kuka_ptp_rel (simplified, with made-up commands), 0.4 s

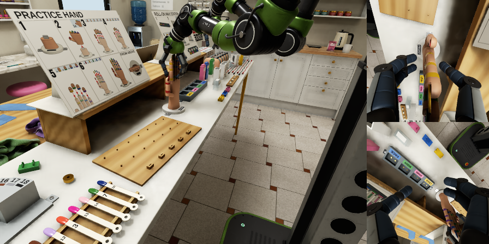R joints 17 5 119 -16 -87 -160, 493 -377 272, -1 0 -100, -75 66 1, 60, tips 0 -39 138, 12 38 138, -12 38 138. L joints -38 25 75 -25 -68 -138, 576 -110 182, 1 -1 -100, 100 1 1, 45, tips 0 32 145, 12 -30 147, -12 -30 147. Torso joints 815. Base. Camera 171 727 433, 34 -82 -46, -92 -40 4

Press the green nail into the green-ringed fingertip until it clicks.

R: PTP_REL {A1 -0.02, A2 0.06, A3 -0.07, A4 -0.02, A5 -0.02, A6 0.01}
R: GRIP(59.6)
L: PTP_REL {A1 0.02, A2 -0.02, A3 -0.10, A4 0.01, A5 0.10, A6 0.03}
L: GRIP(44.8)
